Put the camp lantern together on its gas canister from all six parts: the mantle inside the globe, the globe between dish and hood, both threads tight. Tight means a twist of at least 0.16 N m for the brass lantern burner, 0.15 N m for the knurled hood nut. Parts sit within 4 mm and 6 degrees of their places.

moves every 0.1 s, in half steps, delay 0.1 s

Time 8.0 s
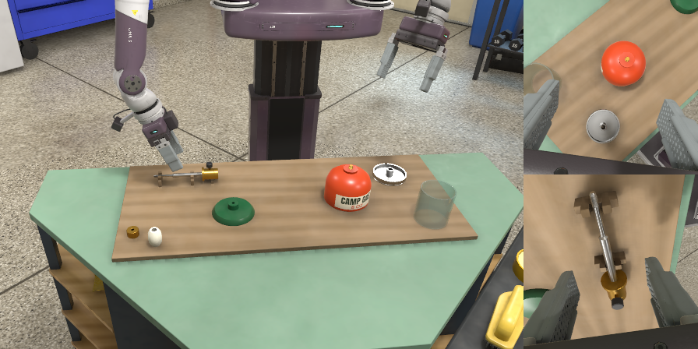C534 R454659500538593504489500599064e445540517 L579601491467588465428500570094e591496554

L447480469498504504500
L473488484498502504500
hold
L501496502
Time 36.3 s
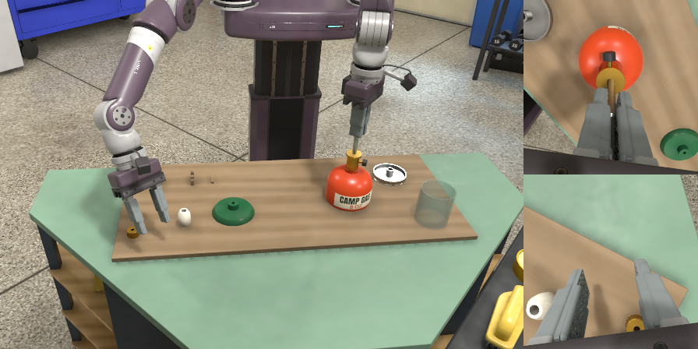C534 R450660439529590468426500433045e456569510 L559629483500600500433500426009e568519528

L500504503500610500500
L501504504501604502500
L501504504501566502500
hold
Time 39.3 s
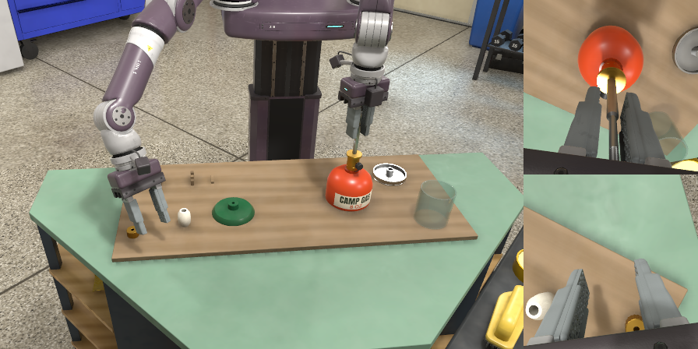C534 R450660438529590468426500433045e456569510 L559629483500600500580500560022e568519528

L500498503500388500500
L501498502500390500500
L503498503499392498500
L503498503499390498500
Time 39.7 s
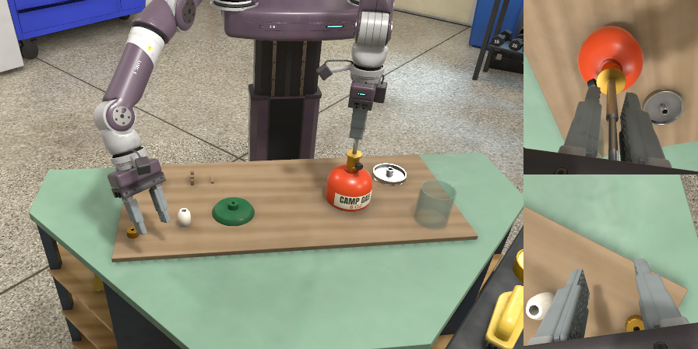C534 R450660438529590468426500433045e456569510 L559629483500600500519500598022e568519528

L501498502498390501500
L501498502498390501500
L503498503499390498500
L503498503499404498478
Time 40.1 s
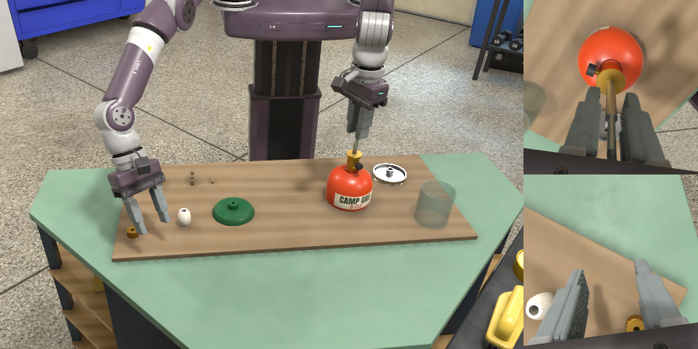C534 R450660438529590468426500433045e456569510 L559629483500600500432500573022e568519528

L501498504500478500500
L501498502500558500500
L501500502500594500500
L503500503501600502500
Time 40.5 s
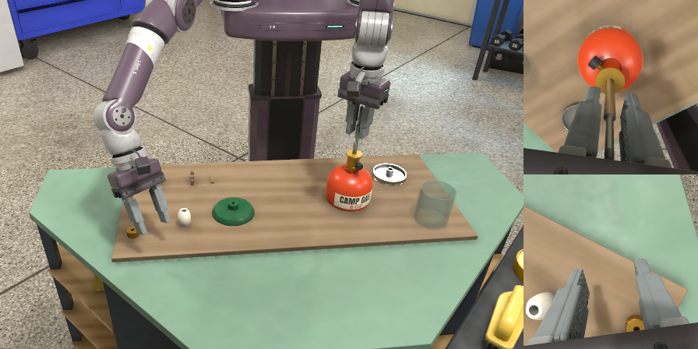C534 R450660438529590468426500433045e456569510 L559629483500600500426500568022e568519528

L503502503501600502500
L503502503500598500500
L503502503500598500500
L503502500501600502500
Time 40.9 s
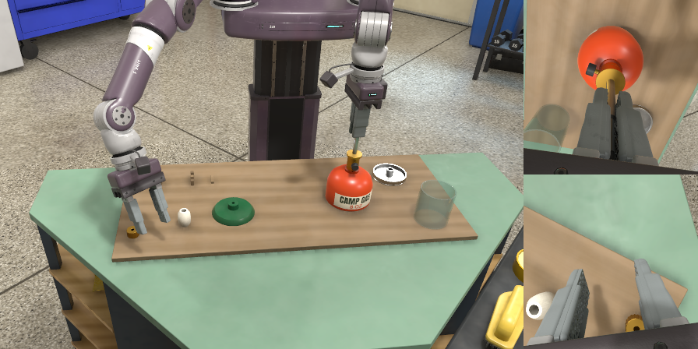C534 R450660439529590468426500433045e456569510 L558629483500600499501501600009e568519528

L503502500501600502500
L501502502501600502500
L501502502500600500500
L501502502500600500500
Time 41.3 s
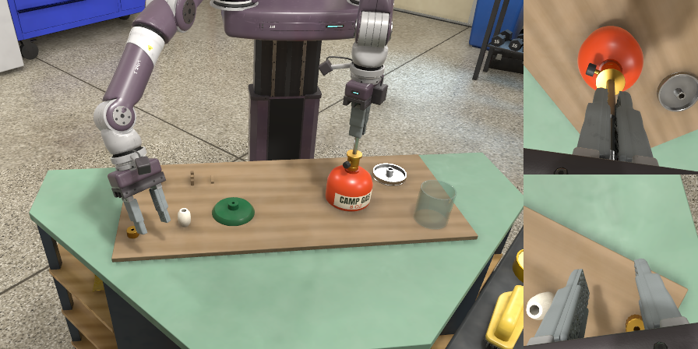C534 R450660439529590468426500433045e456569510 L559629483500600500570500572009e568519528

L503502500501600502500
L503502500501592502500
L501502502500558500500
hold
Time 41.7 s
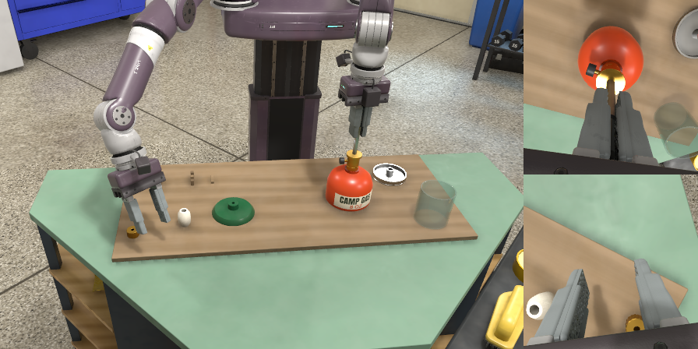C534 R450660439529590468426500433045e456569510 L559629483500600500599500511009e568519528

hold
hold
L501498502500500500500
hold
hold
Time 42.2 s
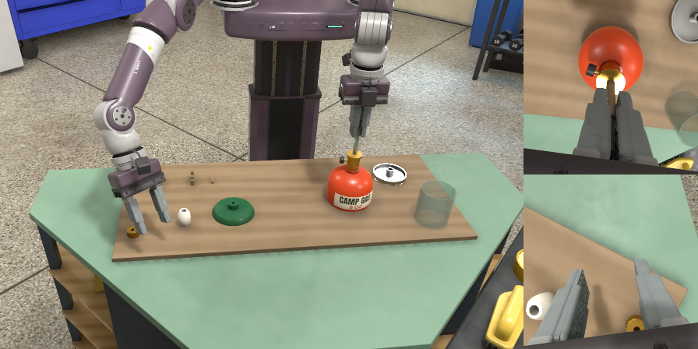C534 R450660438529590468426500433045e456569510 L559629483501600500600499507009e568519528

hold
R516492518500506500500 L501500504498454501521
R529486536500512500500 L501502504498408501500
R540480552500518500500 L503502503500392500500
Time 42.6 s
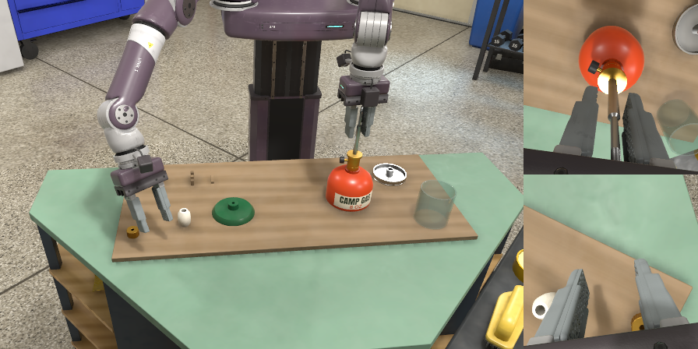C534 R453659442527590467423500436045e457562510 L558629483500600500592500539030e568519528

R548478564500522500500 L503500503500392500500
R546484566503520500500 L503498503498392501500
R540494558503516500500 L503498503497392500500
R526512539502510499500 L501498502499392498500
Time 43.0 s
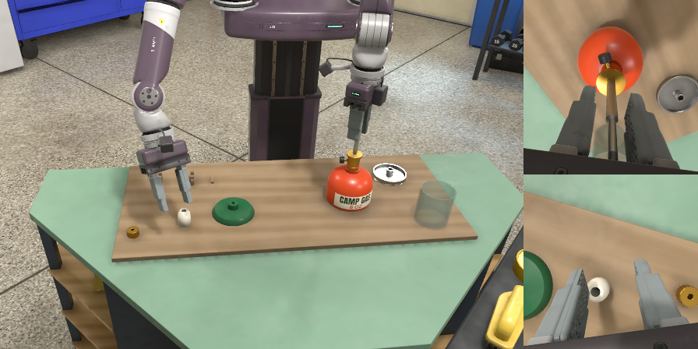C534 R461656452522590464415500447045e462549512 L559629483500600500544500590030e568519528

R513524518502506499500 L500494503500400500500
R507520508 L500470500500436500500
L501442502
L503414503
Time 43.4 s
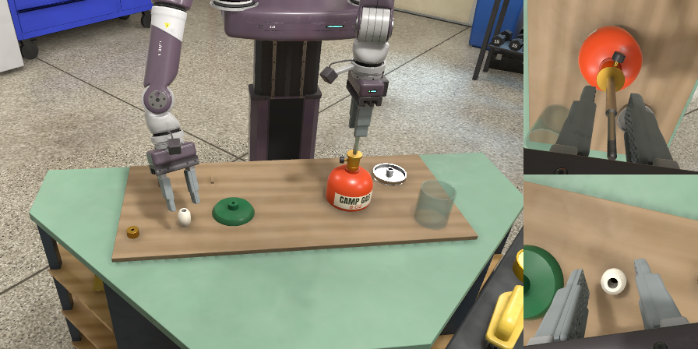C534 R463661456521591463413500450045e464550513 L559625483500600500486500599030e568518529

L507398508498498501506
L527408525497490505500
L548430543494482511500
L567462559493478514500
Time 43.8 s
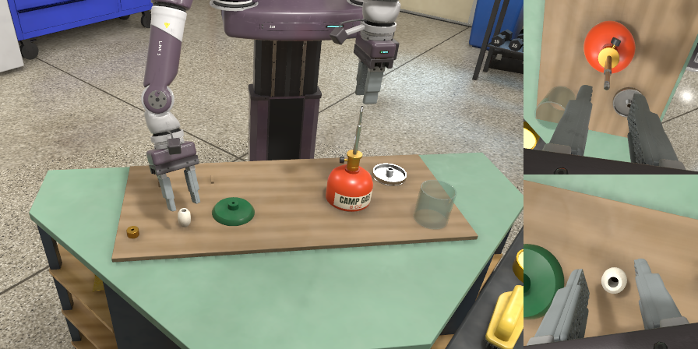C534 R463660456521591464413501450045e464550514 L562606486497600497481502598036e571505538

L579488567492474515500
L582506570490472516500
L577518568492472518500
L565542557492470518500
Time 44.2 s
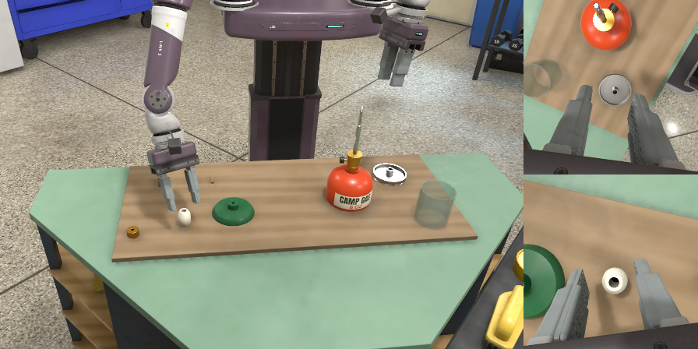C534 R463660456521591464413500450045e464550513 L578604500486598488461506592036e582496551

L551566543490468516500
L532586528492470515500
L517600517491472514500
L509608511491472514500
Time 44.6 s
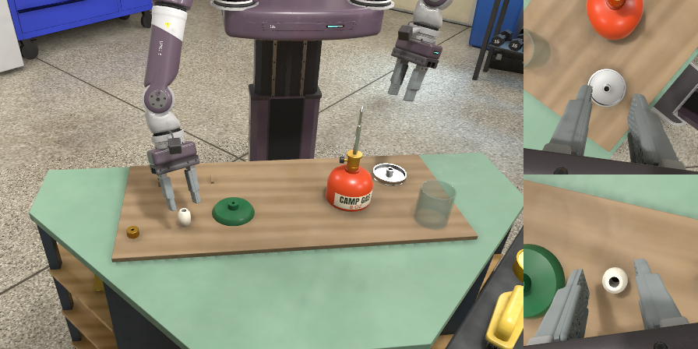C534 R463660456521591464413500450045e464550513 L588623507477594476438504579036e592507552

L507606508489472515500
L507606508489472515500
L507604508488474513500
L505594506491478511500
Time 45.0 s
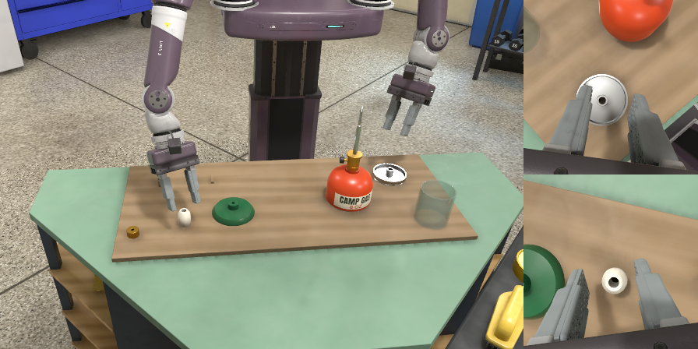C534 R463660456521591463413500450045e464550513 L589646508472589465423501564036e596531553

L505580503491482508500
L504564502494488505500e516558473
L503548503496494501500
L501524504
